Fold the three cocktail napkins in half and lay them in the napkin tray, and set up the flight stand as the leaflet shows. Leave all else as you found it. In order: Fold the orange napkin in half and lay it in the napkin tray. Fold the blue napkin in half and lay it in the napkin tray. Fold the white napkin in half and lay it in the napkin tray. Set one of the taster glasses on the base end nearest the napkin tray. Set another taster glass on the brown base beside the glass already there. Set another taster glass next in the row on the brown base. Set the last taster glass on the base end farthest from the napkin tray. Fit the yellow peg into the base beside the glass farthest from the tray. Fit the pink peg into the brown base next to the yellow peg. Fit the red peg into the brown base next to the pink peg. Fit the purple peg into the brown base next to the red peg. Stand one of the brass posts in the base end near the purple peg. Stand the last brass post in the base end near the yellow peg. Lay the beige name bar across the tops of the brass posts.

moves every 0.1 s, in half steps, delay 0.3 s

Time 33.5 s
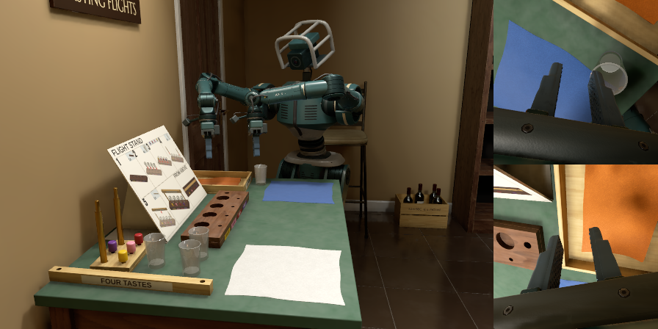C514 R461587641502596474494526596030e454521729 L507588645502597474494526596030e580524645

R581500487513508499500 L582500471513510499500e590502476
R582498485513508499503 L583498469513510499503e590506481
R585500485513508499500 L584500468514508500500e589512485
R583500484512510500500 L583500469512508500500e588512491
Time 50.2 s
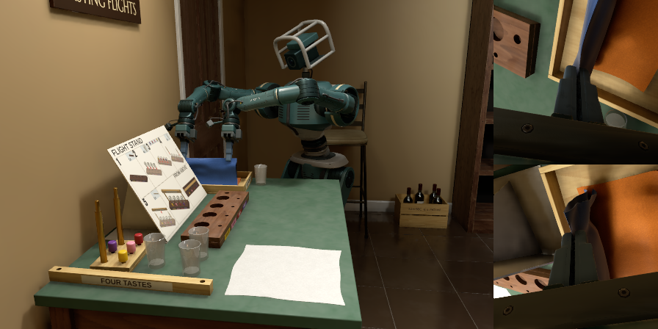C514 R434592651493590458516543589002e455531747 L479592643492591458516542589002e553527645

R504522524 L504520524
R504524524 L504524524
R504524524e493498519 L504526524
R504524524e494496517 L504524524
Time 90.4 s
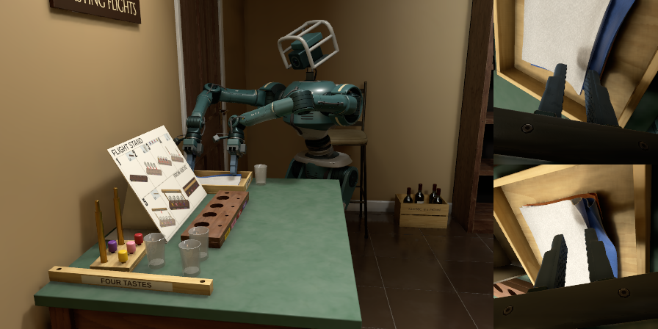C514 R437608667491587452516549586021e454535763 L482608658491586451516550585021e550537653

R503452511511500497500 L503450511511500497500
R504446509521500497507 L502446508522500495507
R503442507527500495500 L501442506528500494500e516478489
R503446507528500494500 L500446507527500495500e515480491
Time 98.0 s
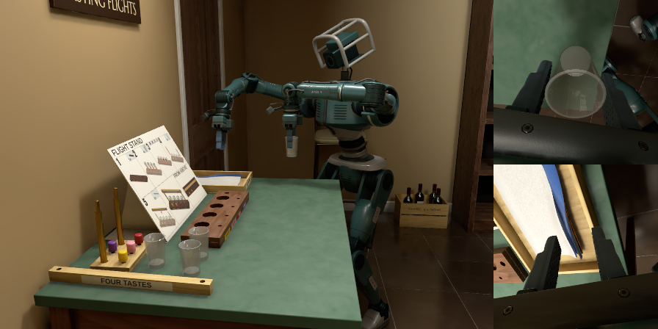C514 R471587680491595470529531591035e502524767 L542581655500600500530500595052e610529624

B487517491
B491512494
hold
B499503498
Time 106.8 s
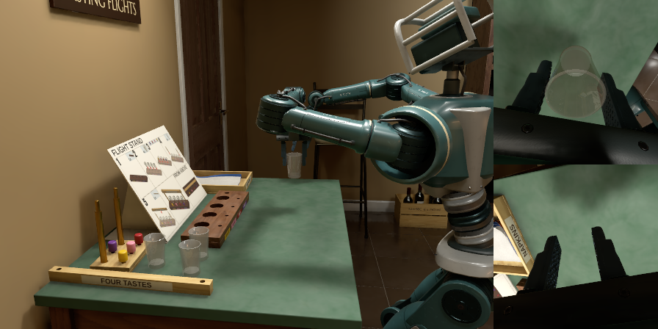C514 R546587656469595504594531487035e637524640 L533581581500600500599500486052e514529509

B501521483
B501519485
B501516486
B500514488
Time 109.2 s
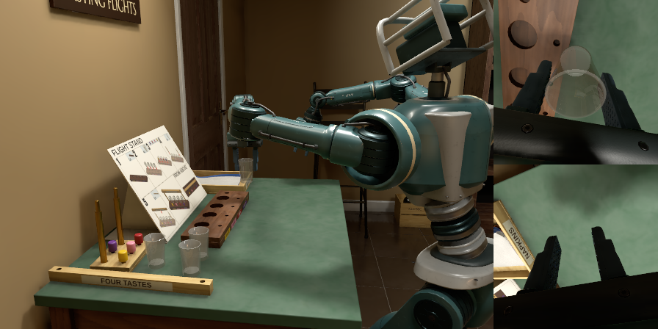C514 R548587652470595508592531475035e635524624 L492587588501600500598499479052e498535514

L456532510
L461530509
L477520507
hold
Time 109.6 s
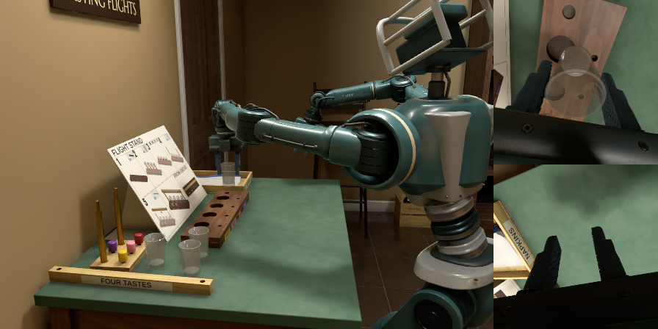C514 R548587652470595508592531475035e635524624 L478592592500600499598499481052e502539522

hold
L500498500
hold
L500500500
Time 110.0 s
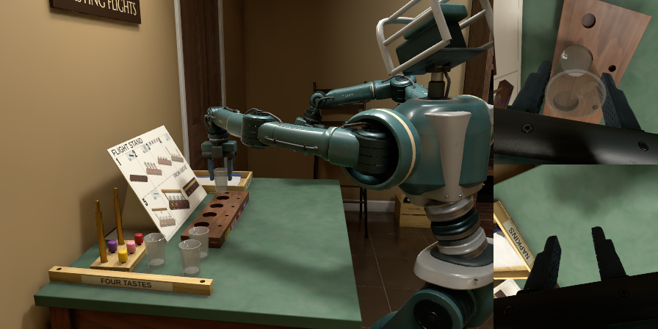C514 R548587652470595508592531475035e635524624 L473596593500600500598499481052e504542526

L501506498
L501514494502500501500
L503518492
L501518494
L503518495
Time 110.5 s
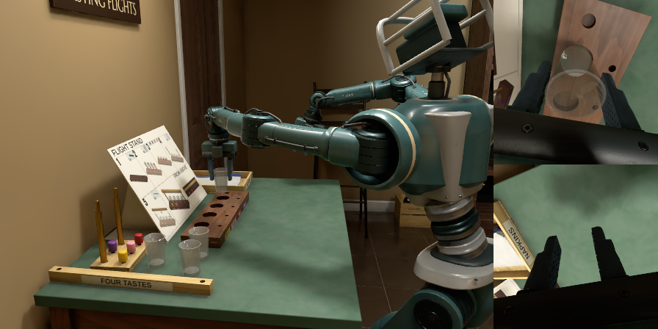C514 R548587652470595508592531475035e635524624 L473597593500600500598500481052e503542525

L501516494
L500510496
hold
hold
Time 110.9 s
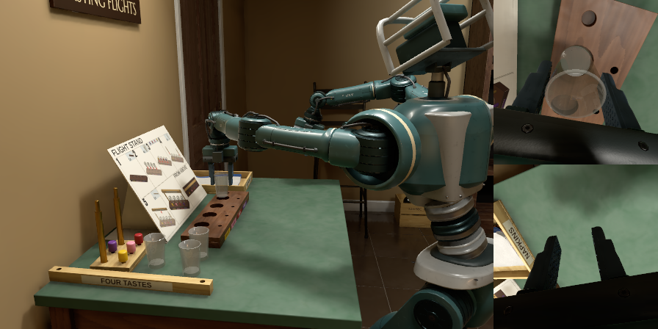C514 R548587652470595508592531475035e635524624 L473600592500600500598500481052e502544523

hold
L500502500
L502504501
L502508501e501498503
L502508501e501498503
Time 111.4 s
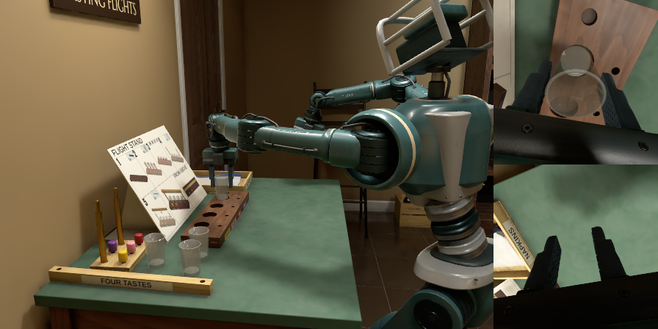C514 R548587652470595508592531475035e635524624 L473602591500600500598500481052e501544522

L500508500e501496498
L500510500e501500498
L500508500e500502500
L500506500e500506500
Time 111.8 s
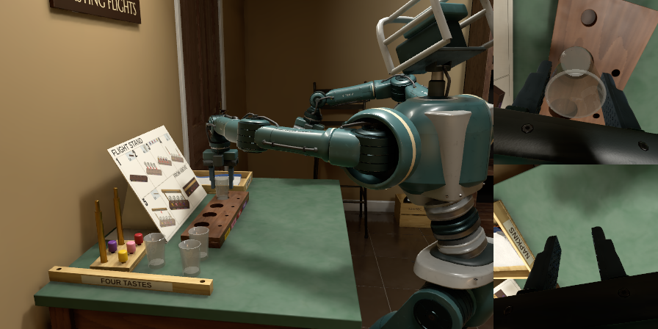C514 R548587652470595508592531475035e635524624 L473603592500600500598500481052e502544522

L500506500
L500508500
R500500500 L500500500
hold
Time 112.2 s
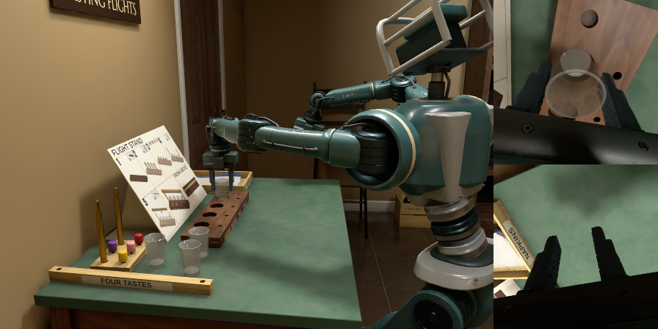C514 R548587652470595508592531475035e635524624 L473605591500600500598500481052e502545522

hold
hold
hold
hold
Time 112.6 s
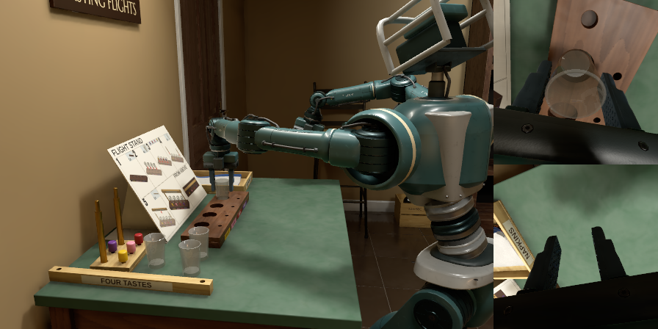C514 R548587652470595508592531475035e635524624 L473605592500600500598500481052e502545522

hold
hold
L500500500500500500515
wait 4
L500482500
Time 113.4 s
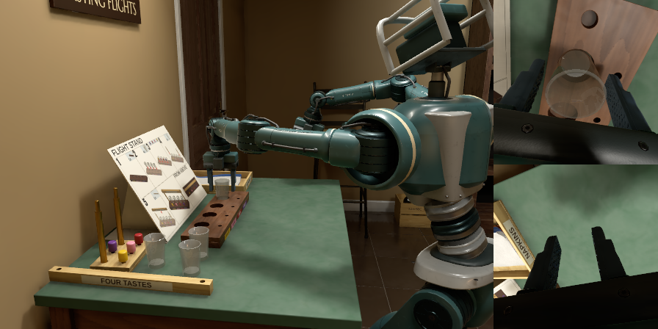C514 R548587652470595508592531475035e635524624 L473605592500600500598500481067e502545522

L500458500
L500442500
L501440498
L500458500
hold
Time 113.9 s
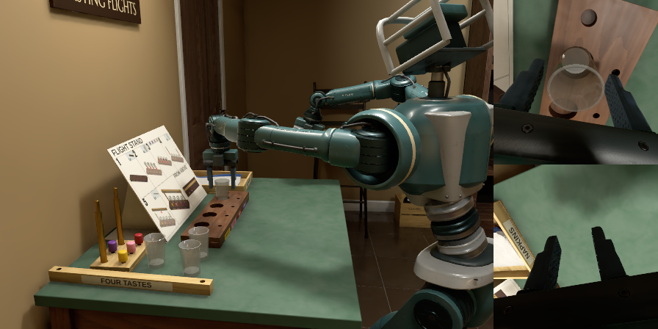C514 R548587652470595508592531475035e635524624 L473599592500600500598500481067e502542522

L500498500
hold
L501500498499500502503
L496496472
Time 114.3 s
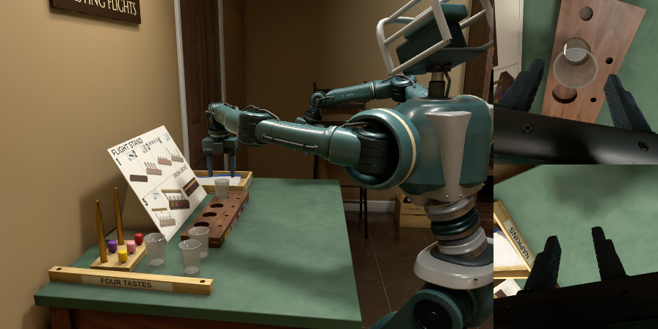C514 R548587652470595508592531475035e635524624 L473592592500600501598500482067e502540522

L490492433500500500503
L485488403e448484394
L488488395
L491488398
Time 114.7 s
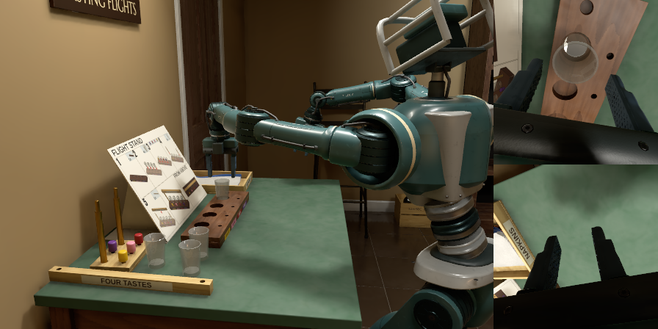C514 R548587652470595508592531475035e635524624 L473592588499600500598501481071e501539520

L488488398498500499500
L487494397
L488500398
L488506398
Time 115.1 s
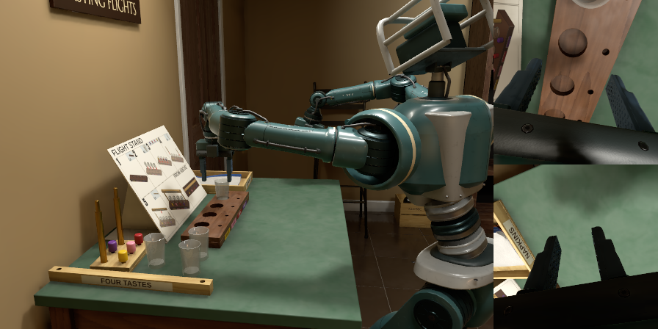C514 R548587652470595508592531475035e635524624 L470589564499600500598501481071e490537492

L487506400e503504408
L487506400
L487506400
L488506398
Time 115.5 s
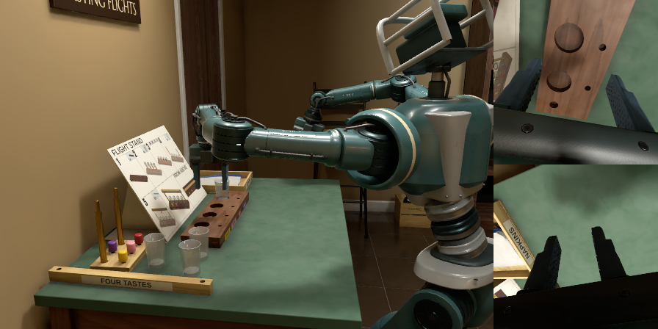C514 R548587652470595508592531475035e635524624 L468590545499600500598501481071e489538477

L488506398
L487506400
L487506400
L487506400
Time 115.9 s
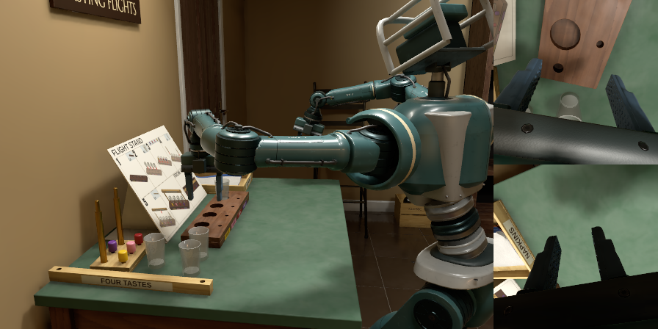C514 R548587652470595508592531475035e635524624 L466591522500600500598500481071e493542453

L489506401
L492504429
L497502467
hold
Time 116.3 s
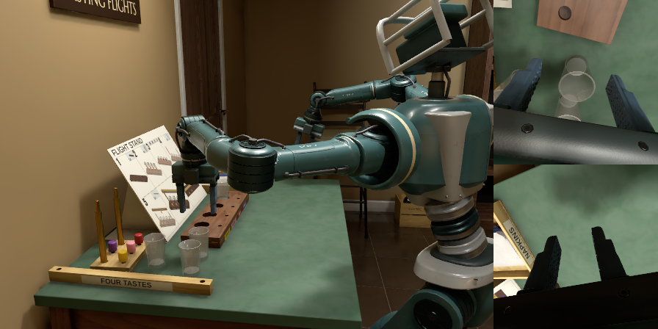C514 R548587652470595508592531475035e635524624 L464592501500600500598500481071e501546437

hold
L506528499
L512556496500500500497
L509562496
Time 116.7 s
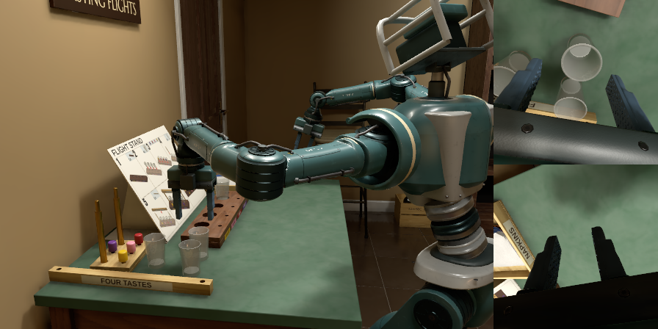C514 R548587652470595508592531475035e635524624 L463593497500600500598500481071e503546434

L504552500
L501546503
L500542500
L500526500
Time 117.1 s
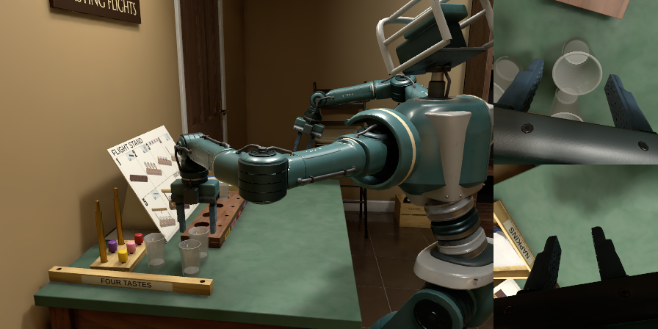C514 R548587651470595508592531475035e635524624 L465602496500600500598500481068e504547433

L500508500502500501497
L500500500
hold
hold
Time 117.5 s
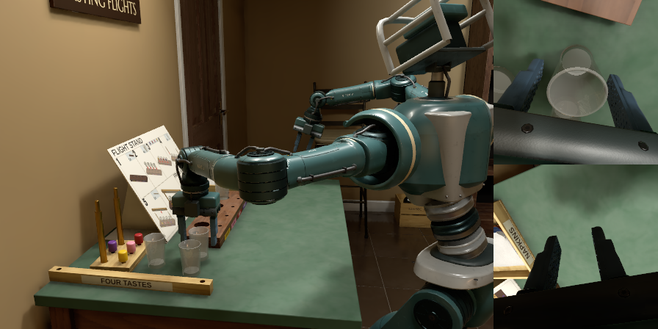C514 R548587652470595508592531475035e635524624 L465609496500600500598500481067e504548433

hold
L500500500500498500497
hold
L500500500500500500497
hold
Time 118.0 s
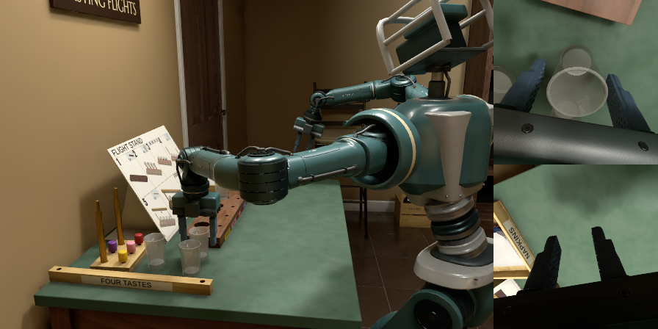C514 R548587652470595508592531475035e635524624 L465609496500600500598500481062e504548433

L500500500500500500497
hold
L500500500500500500497
hold
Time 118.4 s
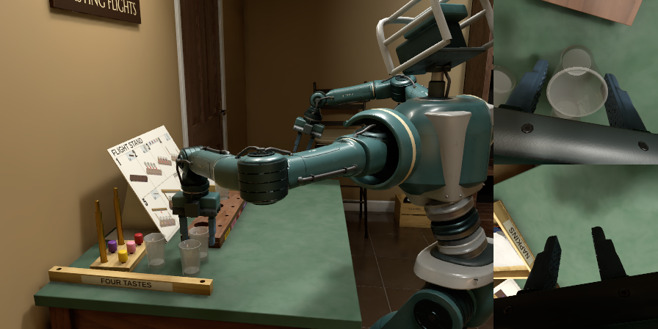C514 R548587652470595508592531475035e635524624 L465609496500600500598500482056e504548433

L500500500500500500497
hold
L500500500500500500497
hold
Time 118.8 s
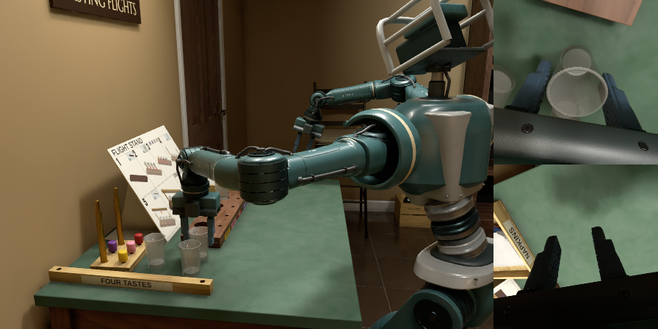C514 R548587652470595508592531475035e635524624 L465609496500600500598500482051e504548433

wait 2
L500484500
L500468500
L500460500
L501458503
L501442517
L503430537
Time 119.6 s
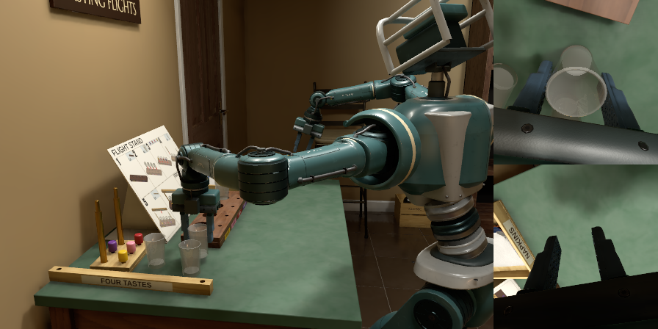C514 R548587652470595508592531475035e635524624 L465606496500600500598500482050e504548433

L504450561
L505480579498500499500e465480560
L507498587e465478568
L507500587e468480570
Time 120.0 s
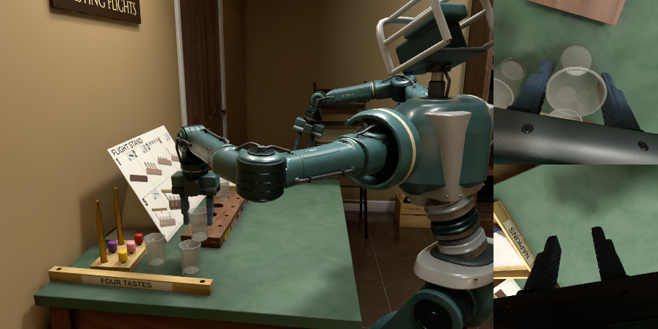C514 R548587651470595508592531475035e635524624 L465593501499600501598501482050e500546438

L507502587e472484572
L507500587
L507500587
L507500587
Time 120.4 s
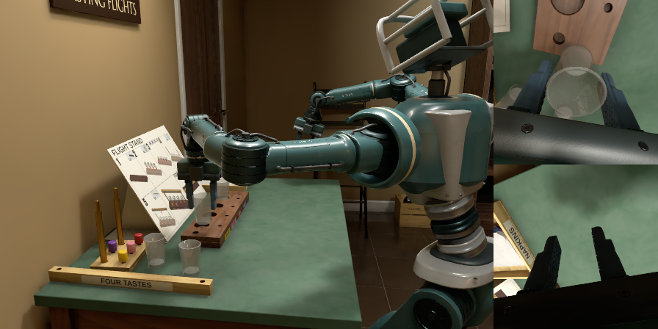C514 R548587651470595508592531475035e635524624 L466592517500600500598500482050e495542449

L507500587500502500500
L505498586
L505498586
L507500587
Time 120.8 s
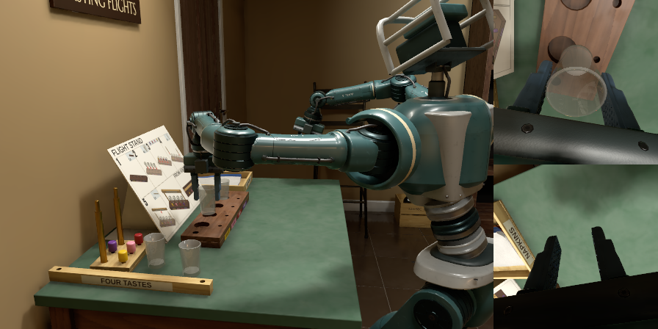C514 R548587652470595508592531475035e635524624 L467593535500600500598500482050e490540465

L507500587
L506502584e510490582
L504514566e511496566
L504526547
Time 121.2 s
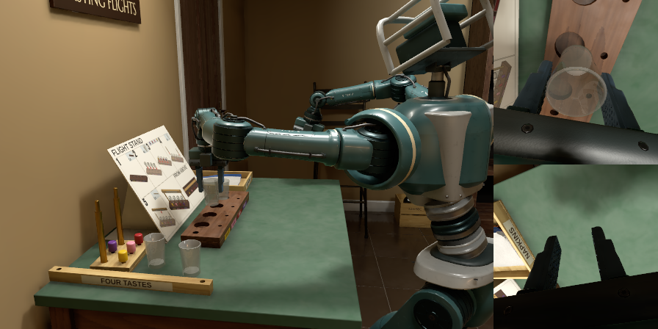C514 R548587652470595508592531475035e635524624 L469593555500600499598500481050e489539487

L502534534
L503532533
L502520523
hold
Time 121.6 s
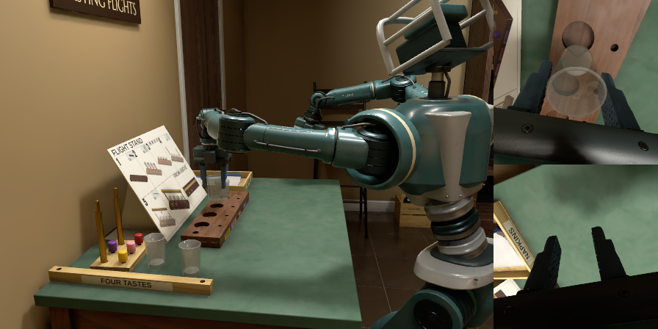C514 R548587652470595508592531475035e635524624 L469596568500600499598500481050e491540498

hold
hold
hold
hold
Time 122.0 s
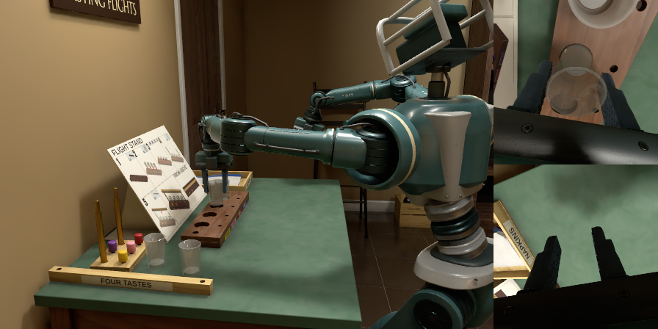C514 R548587652470595508592531475035e635524624 L470600572500600499598500481050e492541501

L498502499
L498506499
L498510499
L500510500
L500508500
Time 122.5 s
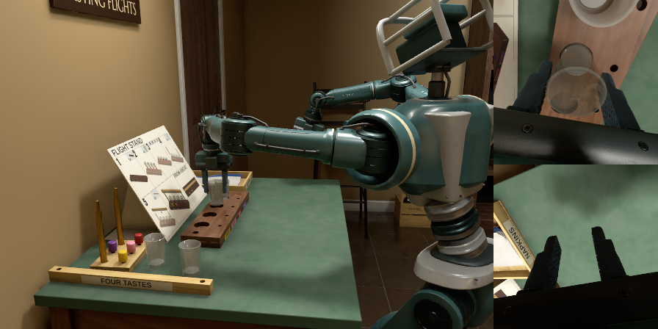C514 R548587652470595508592531475035e635524624 L469600572500600500598500481050e492541501

L500508500
L500508500
L500508500
L500508500
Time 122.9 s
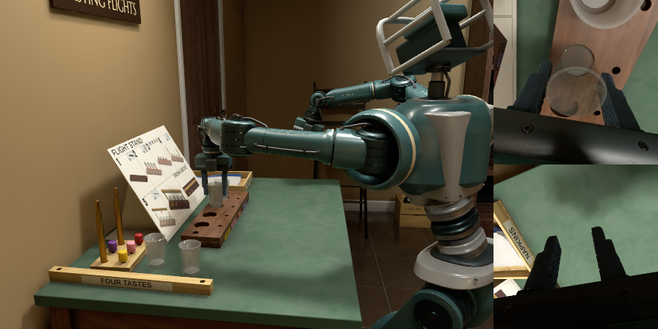C514 R548587652470595508592531475035e635524624 L469602572500600499598500481050e492542501

L500508500
L500508500
L500508500
L500508500
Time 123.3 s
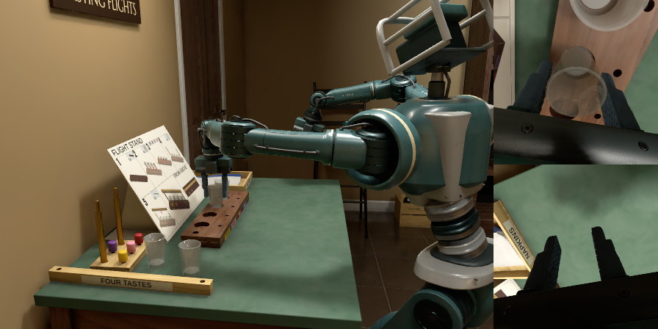C514 R548587652470595508592531475035e635524624 L469604572500600500598500481050e492543501

L500500500
hold
hold
hold
